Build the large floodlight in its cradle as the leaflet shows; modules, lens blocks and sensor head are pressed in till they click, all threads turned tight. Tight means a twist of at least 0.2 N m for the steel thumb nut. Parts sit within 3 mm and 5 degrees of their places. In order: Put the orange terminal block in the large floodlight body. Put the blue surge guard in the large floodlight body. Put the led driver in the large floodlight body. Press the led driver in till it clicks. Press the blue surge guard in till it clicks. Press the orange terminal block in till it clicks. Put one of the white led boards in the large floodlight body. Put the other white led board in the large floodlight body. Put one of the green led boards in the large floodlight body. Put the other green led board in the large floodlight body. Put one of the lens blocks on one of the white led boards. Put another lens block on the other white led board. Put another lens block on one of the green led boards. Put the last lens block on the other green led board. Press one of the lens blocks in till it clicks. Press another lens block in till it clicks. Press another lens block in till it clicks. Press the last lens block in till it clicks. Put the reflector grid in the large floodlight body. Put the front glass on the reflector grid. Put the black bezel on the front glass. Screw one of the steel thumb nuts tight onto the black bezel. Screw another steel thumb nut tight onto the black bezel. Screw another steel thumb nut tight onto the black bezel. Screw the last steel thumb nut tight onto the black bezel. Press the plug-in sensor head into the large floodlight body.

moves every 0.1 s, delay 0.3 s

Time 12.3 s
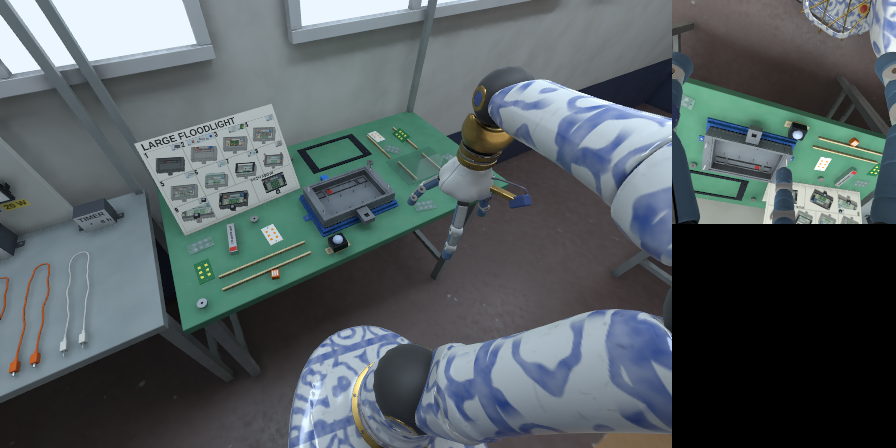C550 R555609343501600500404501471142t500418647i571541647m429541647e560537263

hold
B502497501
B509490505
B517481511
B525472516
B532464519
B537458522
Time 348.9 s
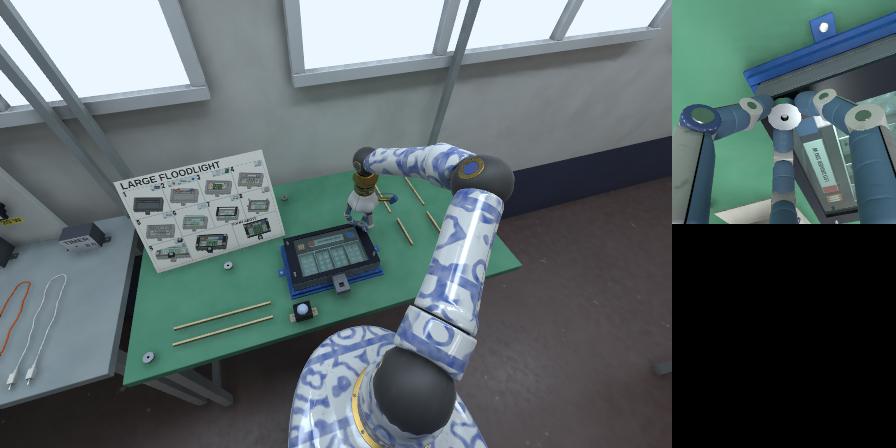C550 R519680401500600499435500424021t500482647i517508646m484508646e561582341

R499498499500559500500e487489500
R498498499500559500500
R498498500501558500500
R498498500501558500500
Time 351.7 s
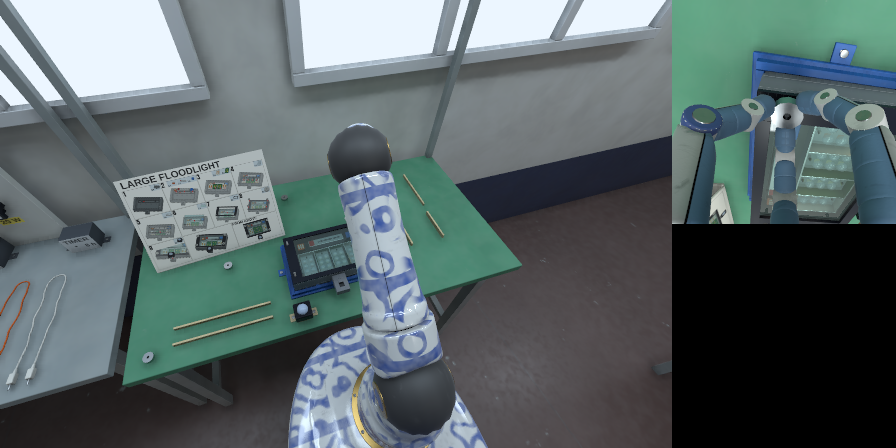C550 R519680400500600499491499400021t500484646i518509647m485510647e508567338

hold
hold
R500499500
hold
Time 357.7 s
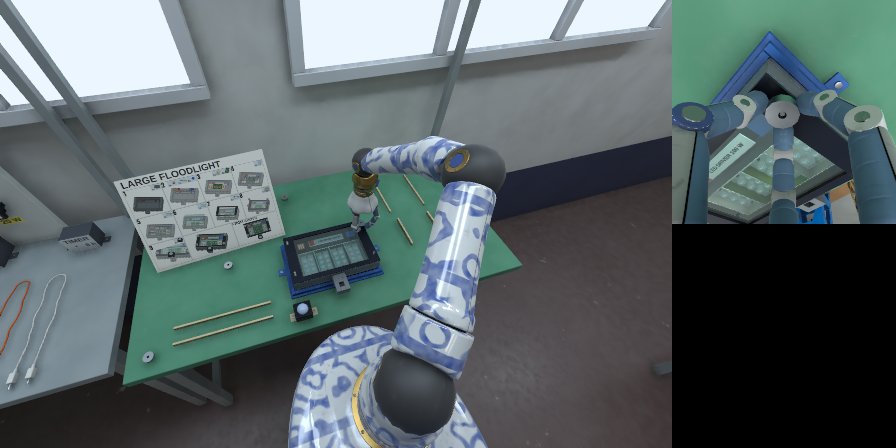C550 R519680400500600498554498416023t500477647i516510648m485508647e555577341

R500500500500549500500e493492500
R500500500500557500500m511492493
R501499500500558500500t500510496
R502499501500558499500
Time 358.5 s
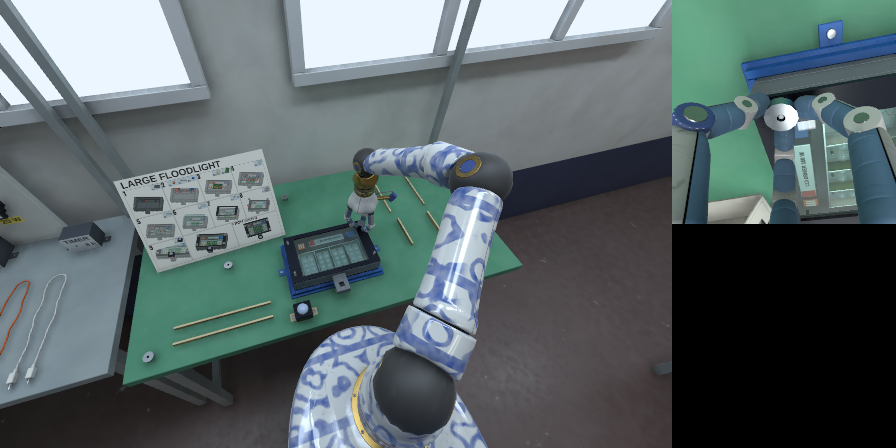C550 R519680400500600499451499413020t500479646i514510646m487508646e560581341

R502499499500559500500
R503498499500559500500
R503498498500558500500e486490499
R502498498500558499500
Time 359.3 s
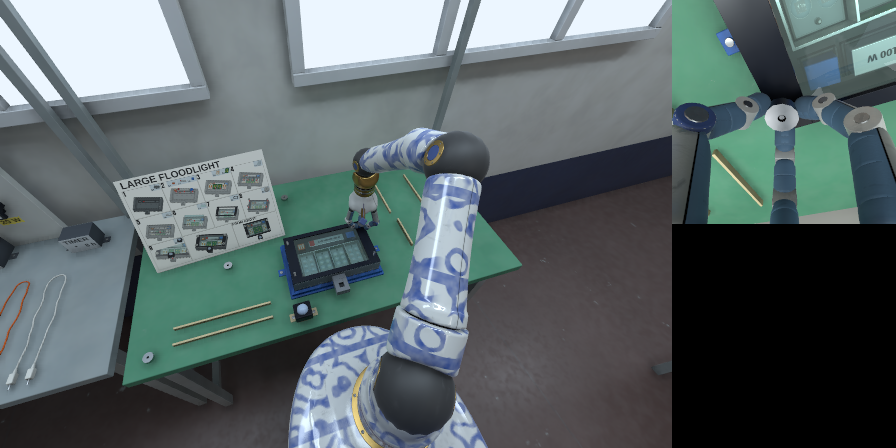C550 R519681400500600500424500564020t500480646i514510646m487509646e546571340

R500498497500559500500
R499498498501559500500
R498497498501559500500
R498497499500558500500i491489494m512490492
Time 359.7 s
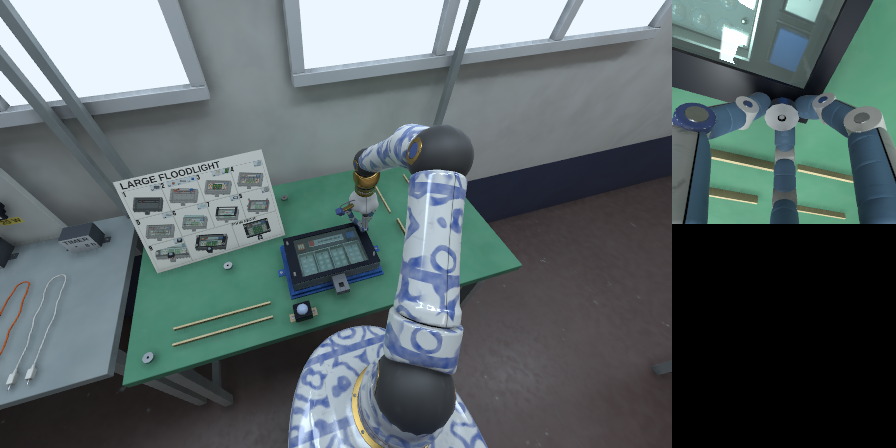C550 R520681400500600499500501600020t500479646i514510646m487509646e539568340

R498497499500558500500e483497499
R498497500501558500500
R498497500501558500500
R498497501501558500500
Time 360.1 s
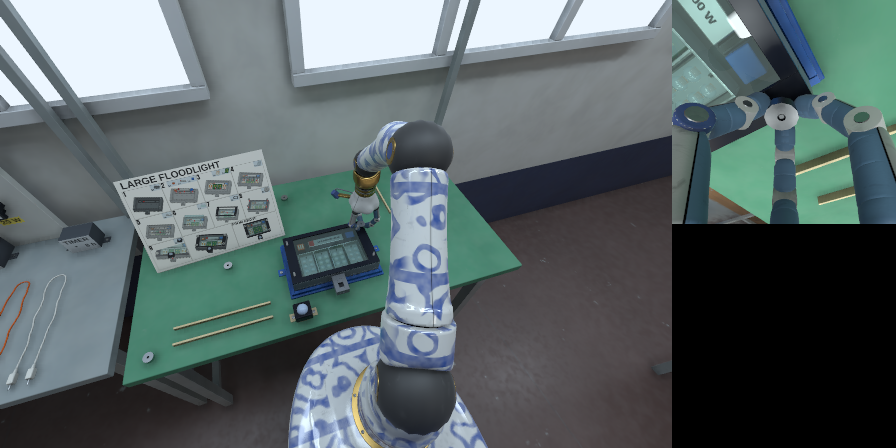C550 R520681400500600499577500563020t500479646i515509646m487508646e531566339

R498497501501559500500
R498497502501558500500
R498497502501559500500e483500498
R499496503502559500500
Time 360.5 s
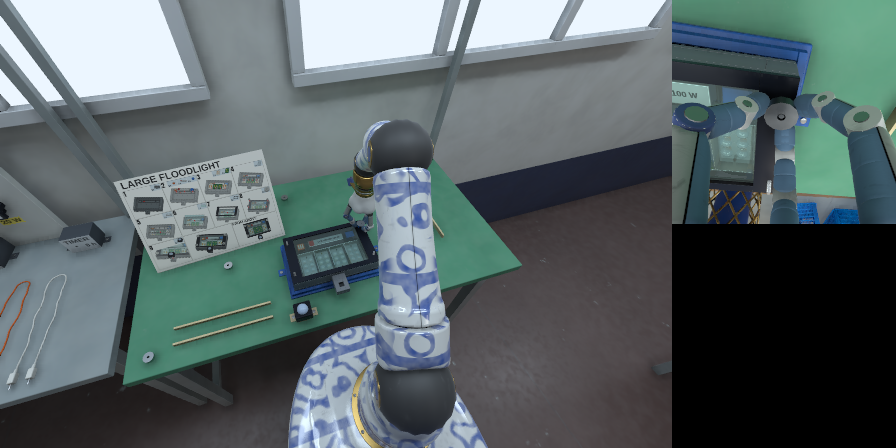C550 R520681400500600499598500482020t500479646i515509646m487508646e523565339

R499496503502559500500
R500496503501558500500t500511495i490491494m511489492e475505498
R500496503501551500500e469508498
R500496504501530500500e477506498
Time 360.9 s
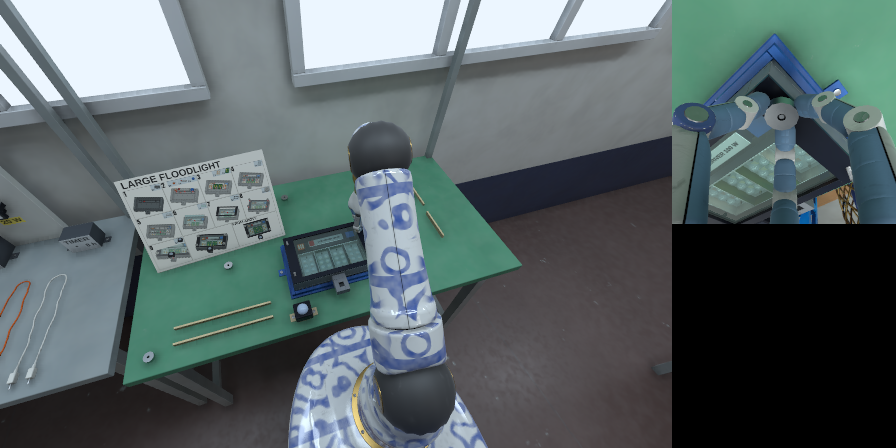C550 R520682399500600499548499413020t500479646i515509646m487509646e516565339

Re491502499
R502496503
hold
R500500500500500500500
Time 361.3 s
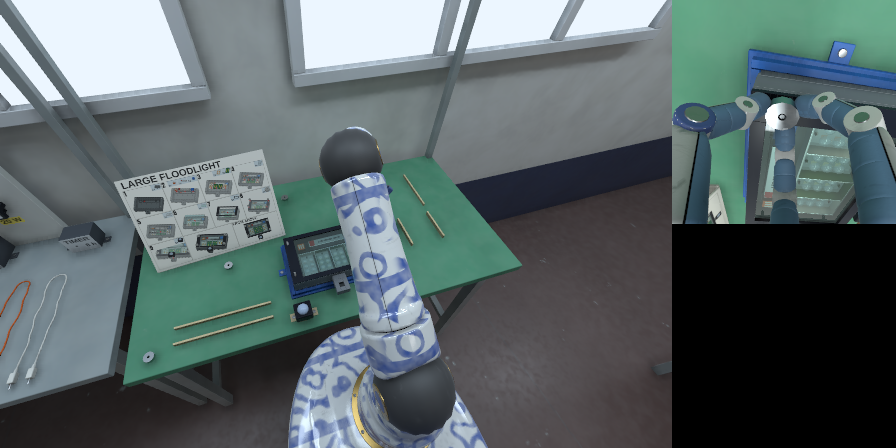C550 R519682399500600499492499400020t500480646i515510646m487509646e506568338

hold
hold
Ri491491495
R500500500
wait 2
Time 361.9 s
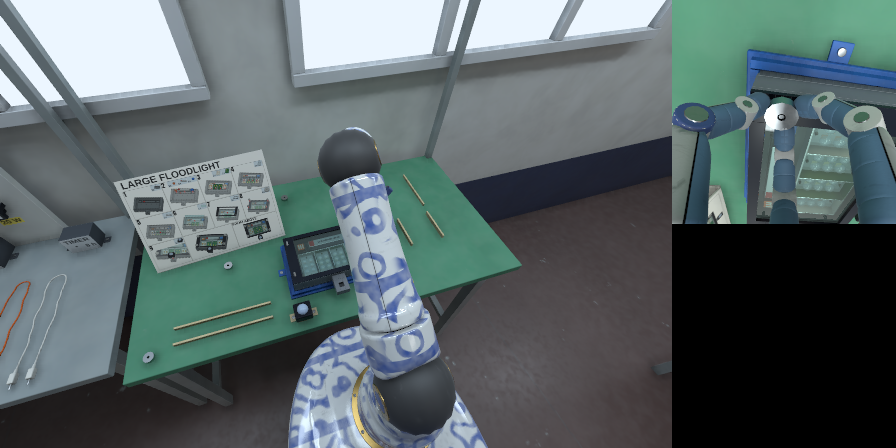C550 R519682399500600499492499400020t500479646i515509646m487508646e505568338

hold
R500499501501511500500t500509496i493492496m510491494e489503499
R501498501501522500500t500504499i497497499m504496498e471513498
R502498501500526500500t500499500i500501500m499500500e454528497
R502497502500526500500t500499500i501501500e441549496
R499495503501504500500t500499500i502501500m499501500e452546495
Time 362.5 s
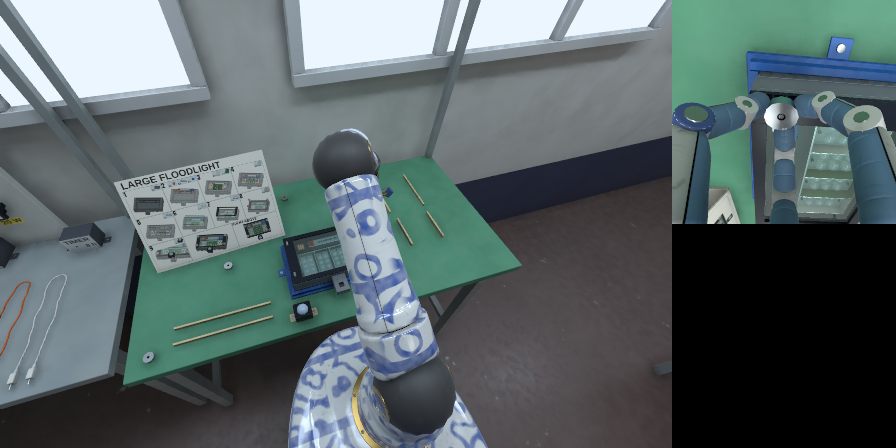C550 R519682399500600499480499402020t500479646i515509646m487508646e503569338

R497496504501469499500t500498500i503501500m500499499e481519497
R500499501500449499500t500497500i502501500m498500499
R502500501500444500500t500499499i502500499
R501500500500442500500
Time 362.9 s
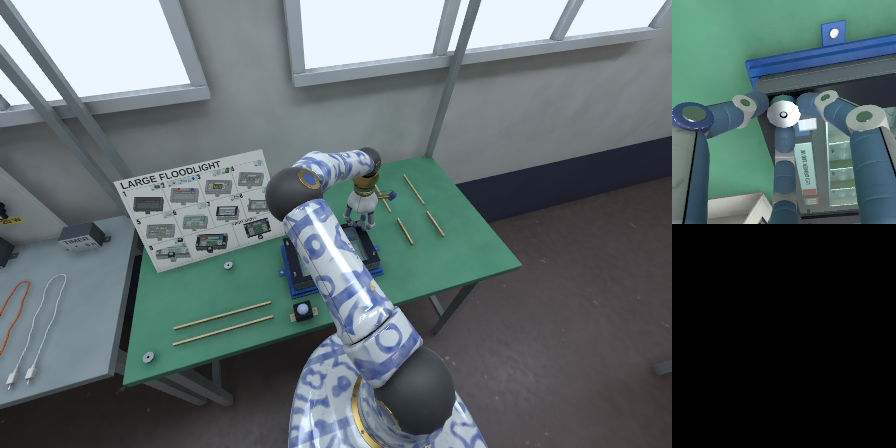C550 R520681400500600499467499406026t500477647i517511647m484510647e483585336

R500499500500442499500t500501500i500500499
R500499500500442499500
R501500500499443499500m501500500
R501500500499443500500
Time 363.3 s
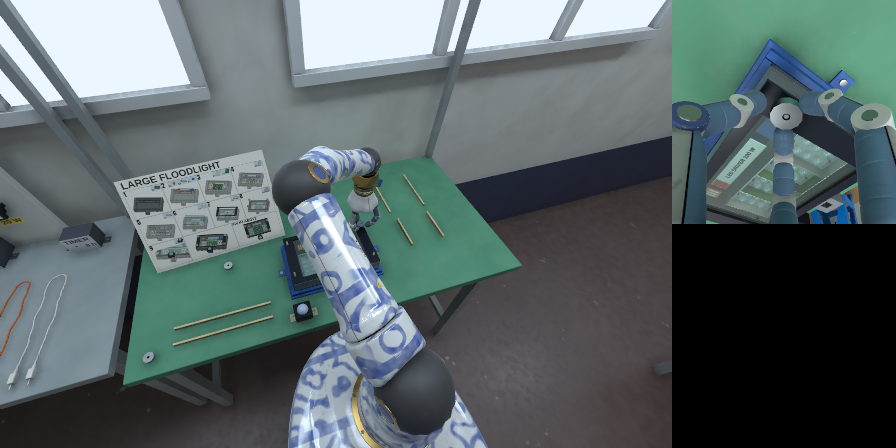C550 R520681400500600500549500413029t500476646i519512646m482510646e486581336

R500499500499442500500
R501499500500442500500
R500500500500442500500m502500499
R500500500500443499500e513493501
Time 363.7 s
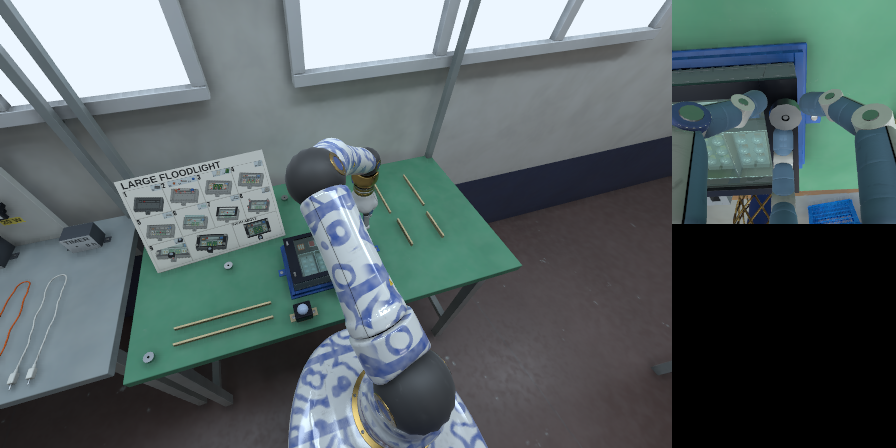C550 R520681400500600499598500481029t500476646i519512646m481510646e492576337

R500500500499443499500
R500500500499443500500
R501500500499443500500
R501500499499443500500
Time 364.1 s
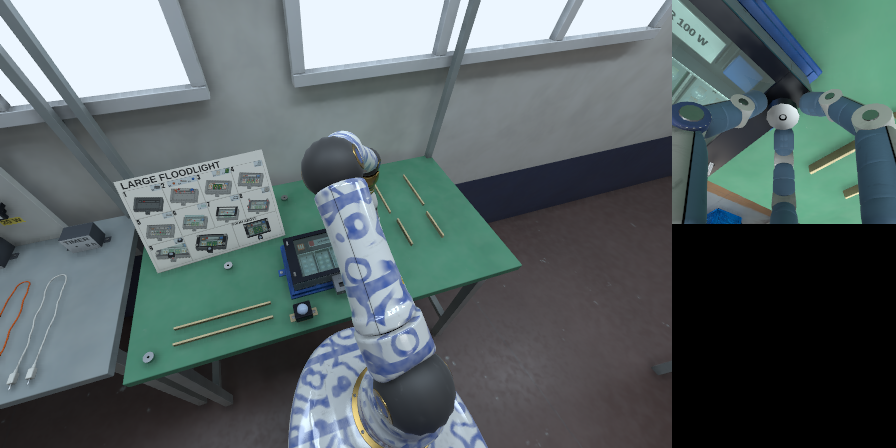C550 R519681400501600500577500564029t500476646i519512646m482510646e498571337

R500500499500443500500
R500500500500443500500i502501501m497502501
R501500500499443499500e514497502
R500500500499442499500
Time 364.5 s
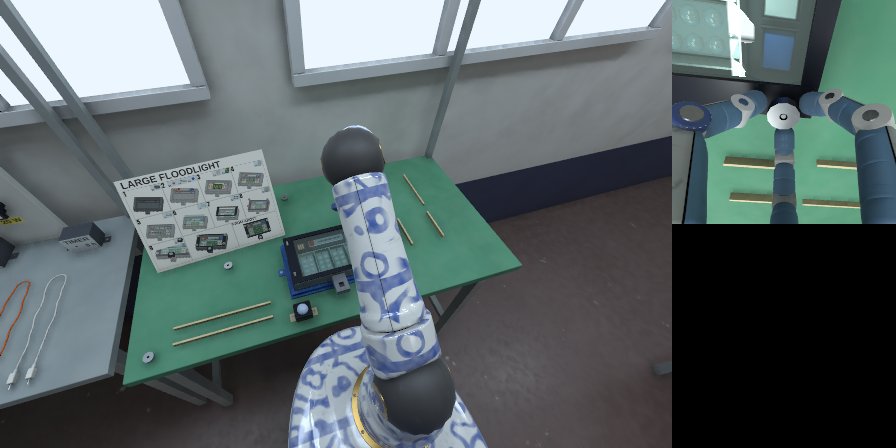C550 R520681400500600499501501600029t500476646i519512646m483510646e506568338

R500500500499442500500i501500500m498501500
R501500500499443500500t500499500i501500500
R501500500500443500500
R500500499500443500500m499500500
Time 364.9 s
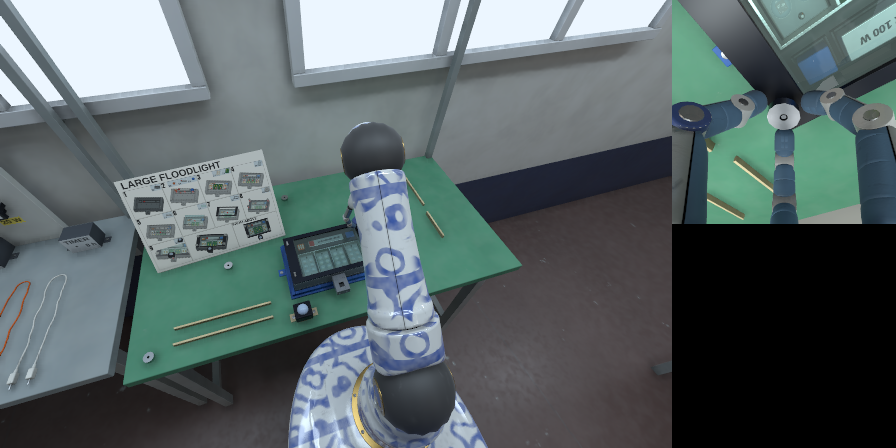C550 R520681400501600499424501565032t500476646i521513647m480512646e513566338

R500500499499443500500
R500500500499443500500e515501501
R500500500499443500500
R500500499500442500500
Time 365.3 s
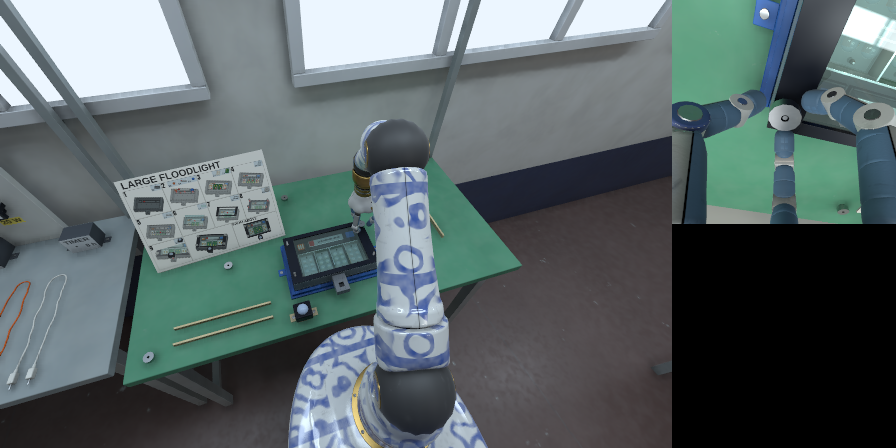C550 R520681400500600500401500483033t500475646i521513647m479512646e522565339

R501501499500443500500
R500500500500458500500
R500500500500481500500
hold
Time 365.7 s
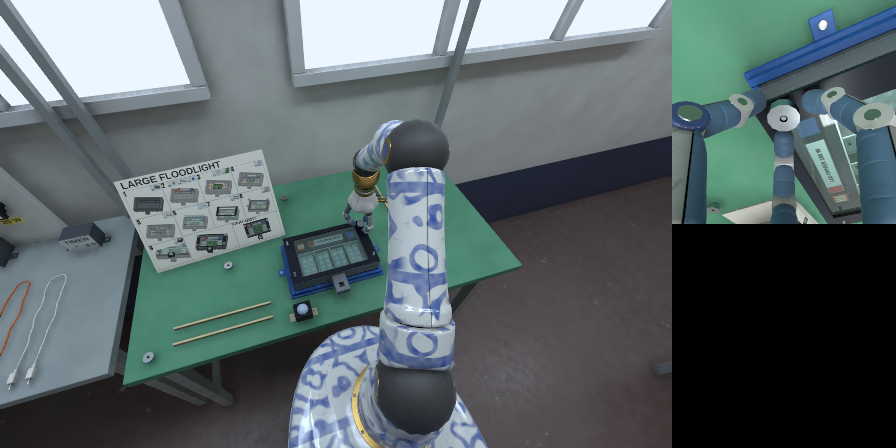C550 R520681400500600500449500414034t500475646i521513647m479512646e529565339

hold
R500499500500497500500i499499500
R499499500499476500500t500504500i496497500m504498500
R499500500499456500500e527508502
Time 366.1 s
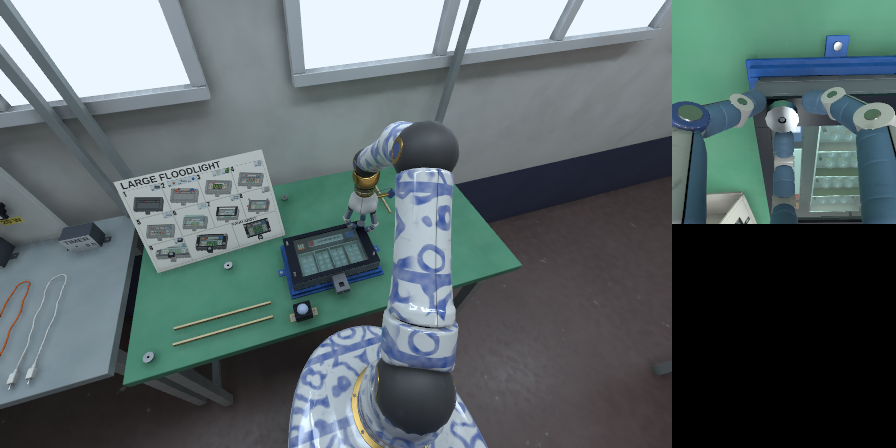C550 R520681400500600500475500403034t500475646i521513647m479512646e533566339

R500501500499457500500t500504500i495497500e535512502
R501501500500466501500t500504500i495497500m504498500e537516502
R499502498499472501500t500499500i495497500m504498500
R498503497498474500500t500499500i499500500m504498500e560548504
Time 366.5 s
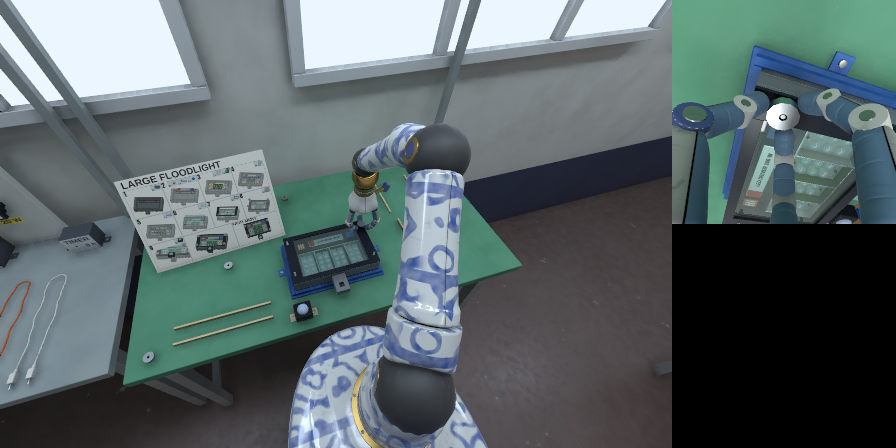C550 R519681400501600499518499402027t500478646i518510647m482511646e538567340

R500502499500481500500t500504498i494497497m503498498e552549502
R501501501t500509497i489494494m507496496
R499501500500514500500t500513495i486490492m511493493
R499501500500539500500i488490493e495496501
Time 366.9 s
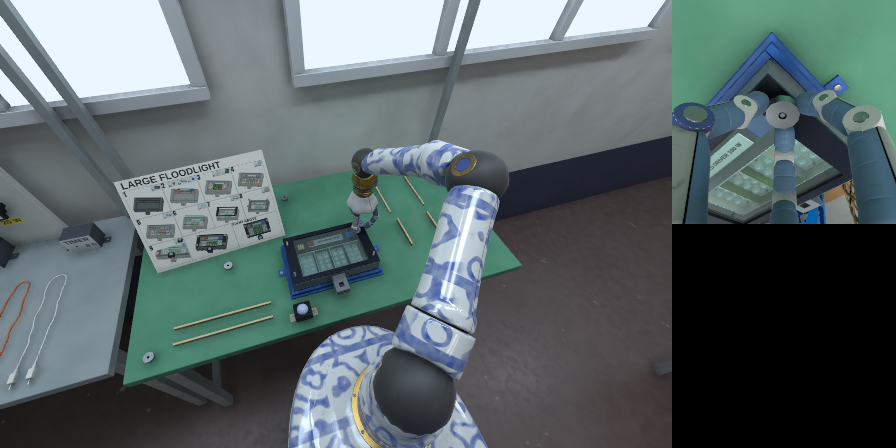C550 R519681400501600499557499418023t500478647i516510648m485509646e558580341

R500500500500554500500t500510496
R500500500500558500500i487490492
R500500500500558500500i485493492
R500500500500558500500i482497492
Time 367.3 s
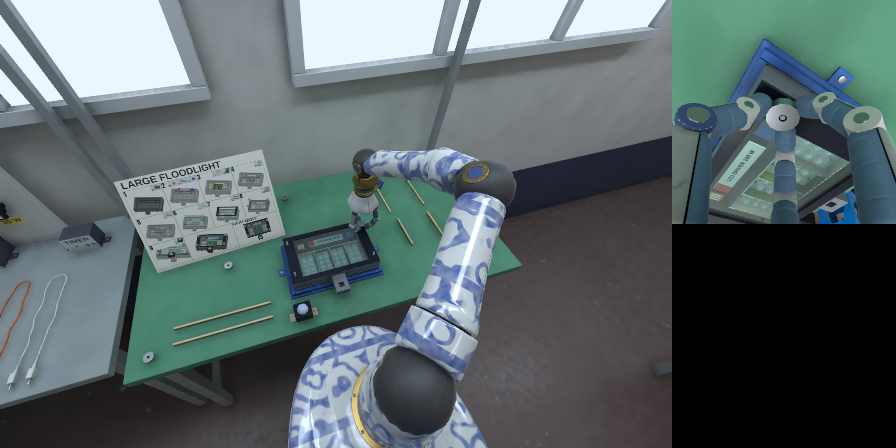C550 R519681400500600500525500403020t500480646i515509647m487509645e563585341

R500500499500558499500i480503493m511491494
R500499499501558499500
R500499500501558500500
R500499500500558500500
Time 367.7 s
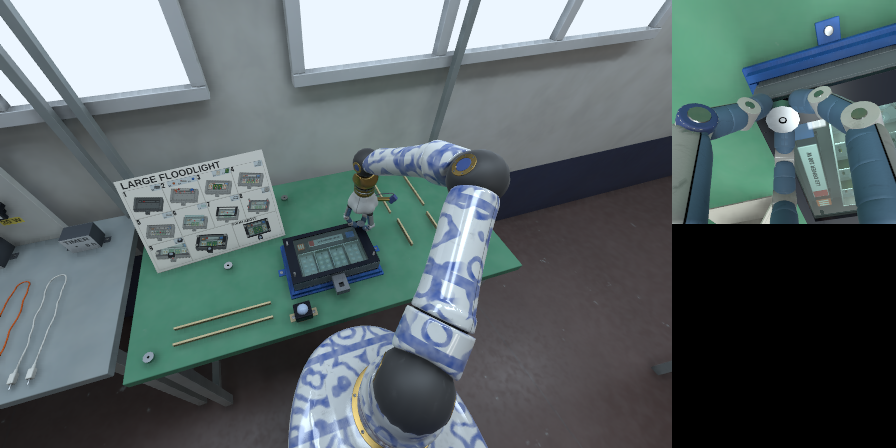C550 R519681400500600499442499419020t500481646i517504646m484509646e558579341

R500499501500558500500
R500499501501557499500
R500499501501558499500e485492500
R500499501500559500500i484500493m514493493
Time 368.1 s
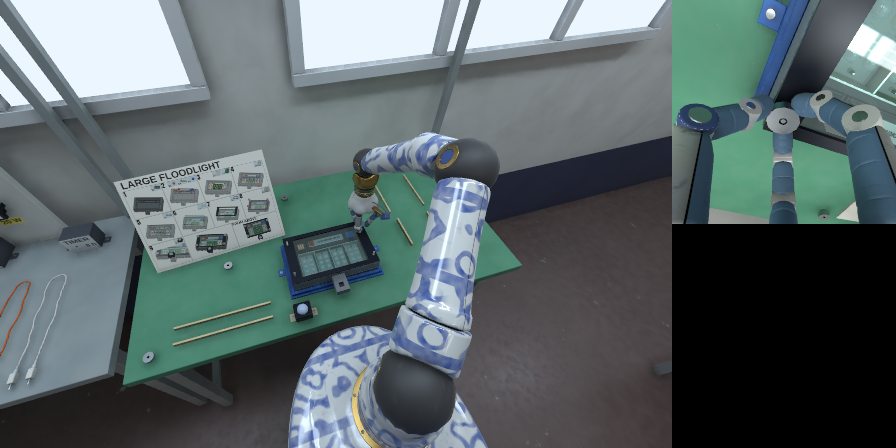C550 R519681400500600499400500493020t500482646i515507646m483509646e552574341

R501499501500558500500
R501499501501557500500
R501499501501558500500
R501498501500558500500t500507497i483500493
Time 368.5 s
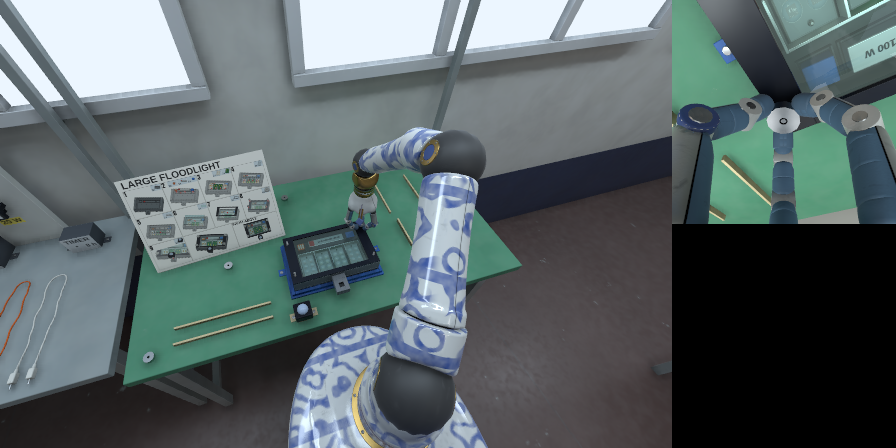C550 R519681400500600499431500572020t500482646i515507646m483509646e545570340

R501498501500558499500
R501498501501558499500
R502498500501558500500e485497499
R502498500501558500500
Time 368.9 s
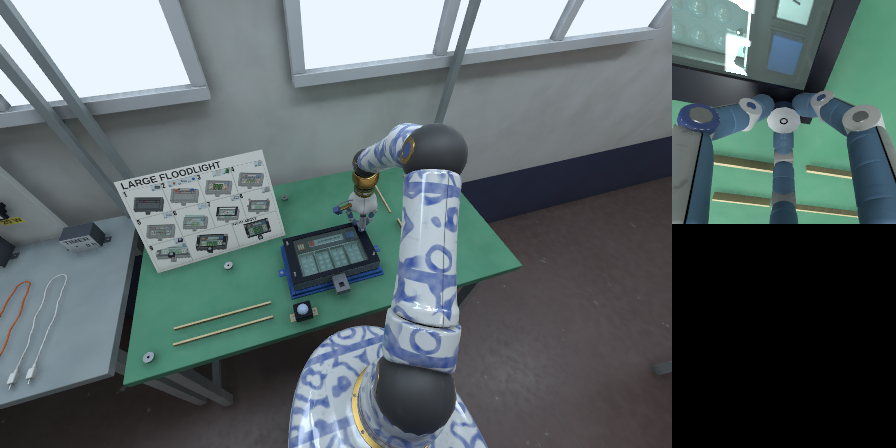C550 R519681400500600499511501599020t500482646i515508646m483509646e537567340

R502498500500558500500t499506497m515493492
R501498500500557500500
R500498500501558500500
R500498499501557500500t499506497i485499493m515494492
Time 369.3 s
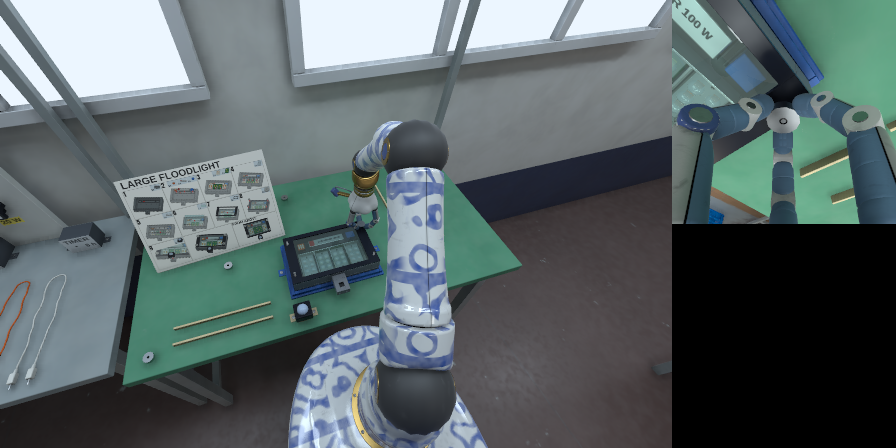C550 R519681400500600500583500555020t500482646i515508646m483509646e529565339

R500497499500557500500t499506497e485499498
R500498499500558500500t499506497
R500498499501557500500t499505498m516494492
R499497499501557500500t499505498
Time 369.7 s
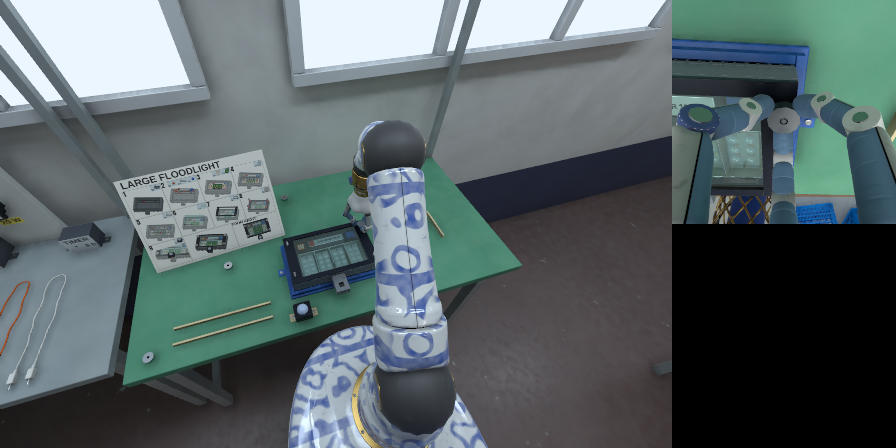C550 R519681400500600499596500472020t500482645i515508646m482509646e521565339

R499497500500557500500t499505498i484498493m516493492
R499498499500557500500t499505498m517492491e475506498
R498497499501543500500t499504498m515493493e476505497
R498497500500520500500t499504498m516492491
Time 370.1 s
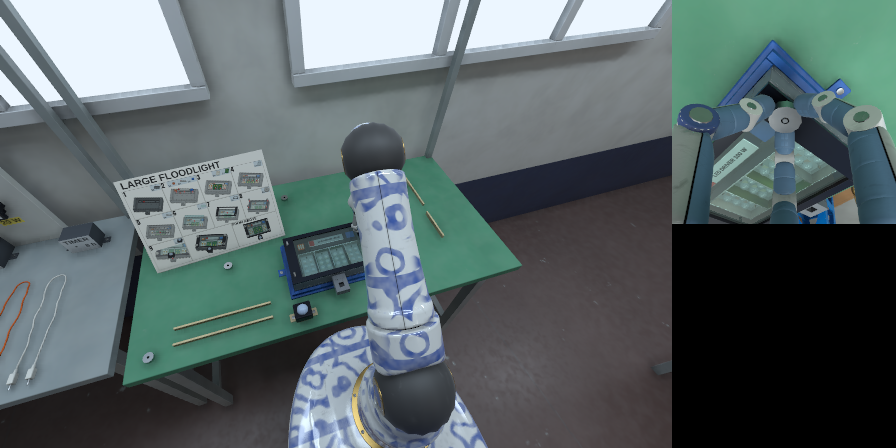C550 R520682400500600499540499408021t500483645i515509647m483511646e513566338

Rt499504498
Rt499504498m516492491
R500499500500500500500t499504498m516493492
Rt499504498m516492491
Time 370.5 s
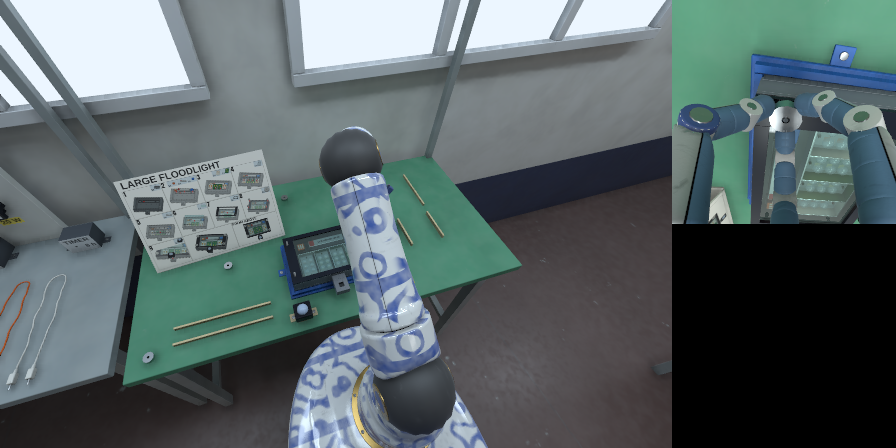C550 R520682400500600499490499400021t500483645i516509647m484511646e505568338

Rt499504498i483497492m515493492
Rt499504498
Rt499504498
R500500500500500500500t499504499
Rt499504499
Rt499503499
Rt499503498
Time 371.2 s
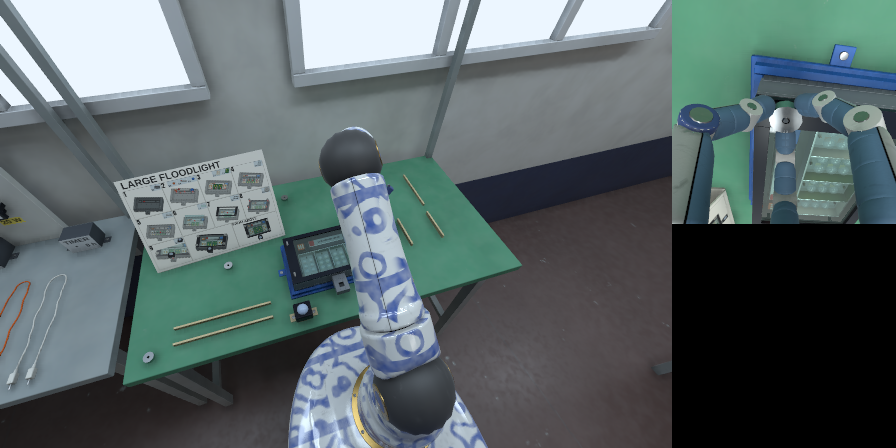C550 R520682400500600499490499401021t500483645i516509647m484511646e505569338

R500500500500500500500t499503498
Rt499503498
Rt499503499
Rt499503499
R500500500500501500500t499503499i488497494m512495494
R499499500500509500500t500501499i495499498m504498498e490503499
R499499499500519500500t500499500i501500500m499500500e470514498
R498499499500525500500i501501500m499500500e449529495
R498498499500523500500t500498500i501502500m498501500e437550494
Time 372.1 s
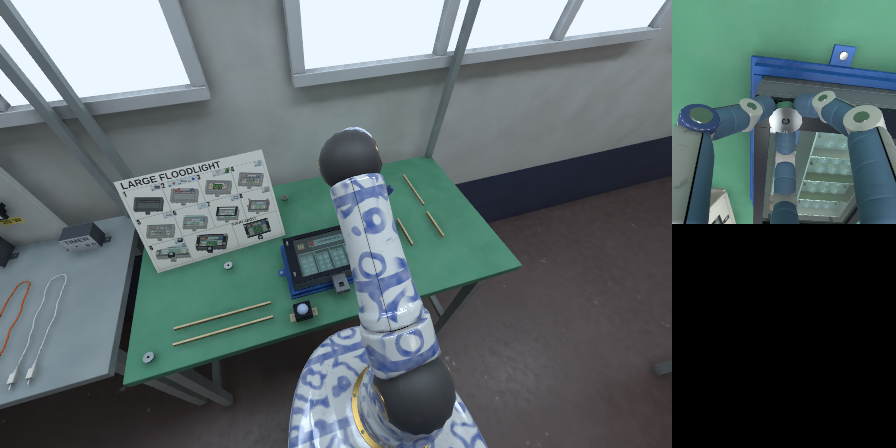C550 R520682400500600499488499401021t500483645i516509647m483511646e505569338

R496496501501497500500t500498500i501503500m498501500e455541495
R497497502501463500500t500497500i502503500m497502500e487512497
R501500500500446500500m498501500
R501500500499442499500t500499500i499499499
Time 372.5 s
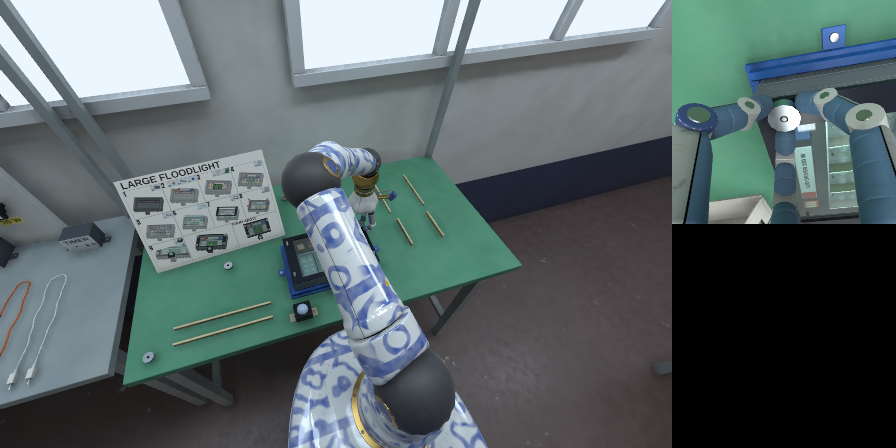C550 R520682400500600498457499410025t500481646i518509647m482512646e486581337

R500500500499442499500i501500499
R500500500500443500500e510489501
R501500500500442500500
R501500499500443499500t500499500
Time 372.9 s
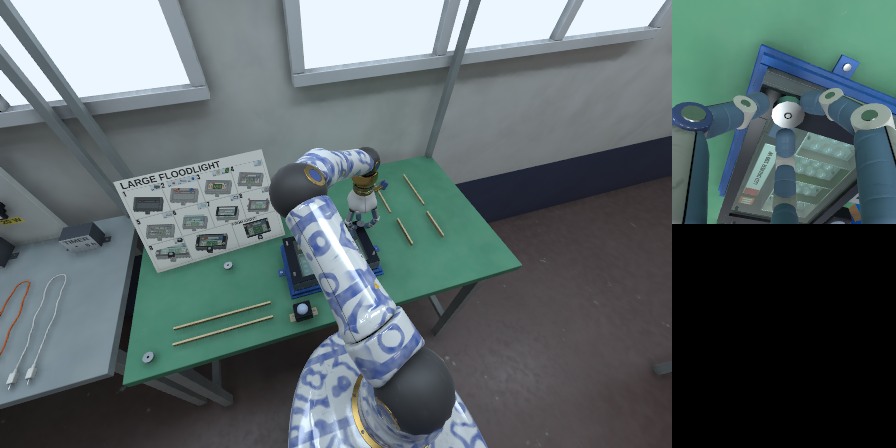C550 R519681400500600499524499403031t500478646i520512647m479513646e485582336

R500500499499442499500t500498500m499499500
R500499500499442500500t500497501
R501500501499443500500
R501500500500442500500
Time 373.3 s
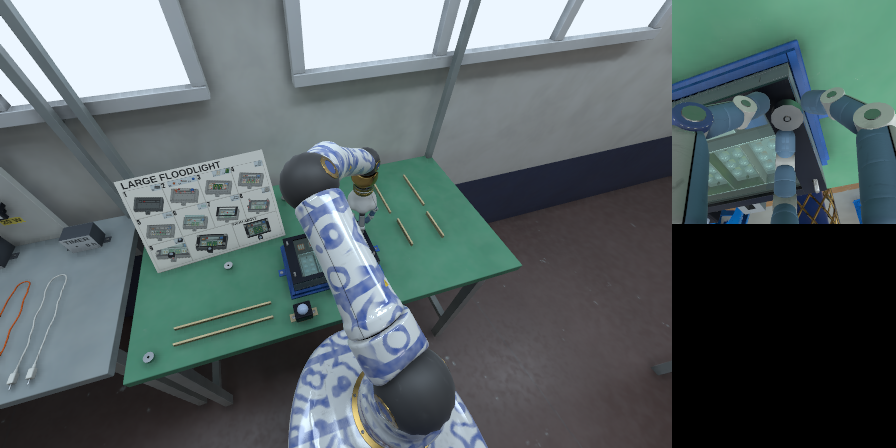C550 R519681400500600500590500456031t500478646i521512646m479513646e490577336

R500500499500442500500e514491501
R500499499499442499500
R500500500499443499500
R501500500499443500500
